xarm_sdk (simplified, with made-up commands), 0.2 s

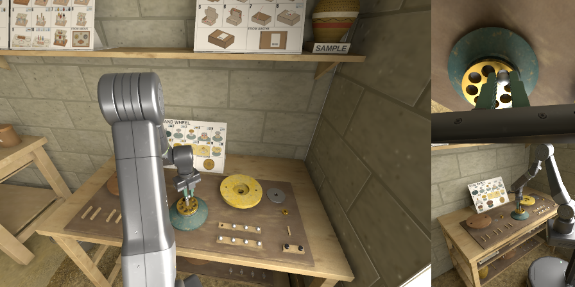R 445 -230 97, 0 0 -100, 10 -100 0, 17. Base. Camera -92 -48 730, 72 -44 -54, -52 -85 0
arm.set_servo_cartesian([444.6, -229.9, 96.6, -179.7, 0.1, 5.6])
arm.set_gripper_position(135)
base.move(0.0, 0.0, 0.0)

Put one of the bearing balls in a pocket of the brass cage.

arm.set_servo_cartesian([444.2, -229.5, 86.8, -180.0, -0.2, 5.8])
arm.set_gripper_position(251)
base.move(0.1, -0.1, 0.0)
